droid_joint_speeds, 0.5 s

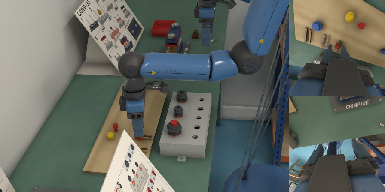R joints -14 -16 130 0 -114 14, 315 -158 130, 0 0 -100, 0 -100 0, 94. L joints 13 9 89 0 -98 -2, 481 312 47, 0 0 -100, 19 -98 0, 31. Torso joints 810. Base. Camera 182 1307 857, 22 -80 -55, -97 -21 -8

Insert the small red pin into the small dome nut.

[0.00, 0.00, 0.00, 0.00, 0.00, 0.00, 0.00, 0.00, -0.01, -0.06, 0.00, 0.07, 0.00, 0.67, 0.000, 0.000, 0.000, 0.000]
